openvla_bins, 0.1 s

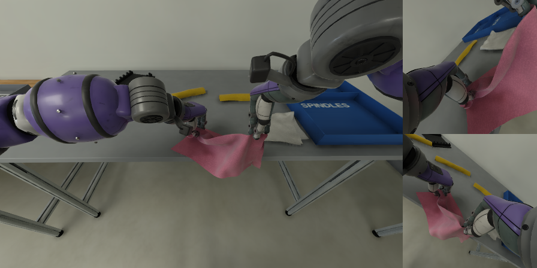R 125 -9 335, 0 79 62, -3 -62 79, 0, tips 15 35 126, 22 48 125, 4 48 126, -13 47 122. L -11 -7 469, 8 61 79, -57 68 -47, 0, tips 16 -39 123, 21 -52 125, 4 -52 124, -13 -48 122. Base. Head 0 46. Camera 1238, 0 -70 -72

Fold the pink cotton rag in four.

128 128 128 128 128 128 1 128 128 128 128 128 128 128 128 128 128 128 128 125 128 124 127 123 126 0 128 128 128 128 128 128 128 128 128 128 128 128 128 128 128 128 128
